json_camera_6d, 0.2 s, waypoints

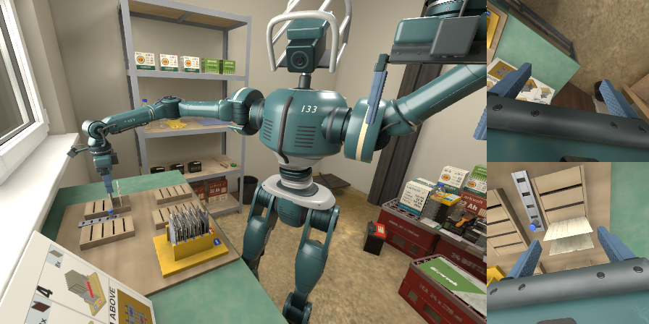R -500 82 808, -1 92 38, -51 -33 79, 90. L 243 -55 295, -5 93 36, 80 25 -54, 110. Base. Camera 1350, 5 -93 -36
{"right": {"position": [-0.500, 0.082, 0.808], "rotation": [-0.861, 0.185, -0.474, -0.508, -0.333, 0.794], "gripper": 0.090}, "left": {"position": [0.243, -0.055, 0.295], "rotation": [0.594, -0.264, 0.760, 0.803, 0.249, -0.541], "gripper": 0.110}, "base": [0.000, 0.000, 0.000]}

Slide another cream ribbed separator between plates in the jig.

{"right": {"position": [-0.500, 0.086, 0.809], "rotation": [-0.861, 0.181, -0.475, -0.508, -0.334, 0.794], "gripper": 0.090}, "left": {"position": [0.243, -0.055, 0.295], "rotation": [0.594, -0.264, 0.760, 0.803, 0.249, -0.541], "gripper": 0.110}, "base": [0.000, 0.000, 0.000]}
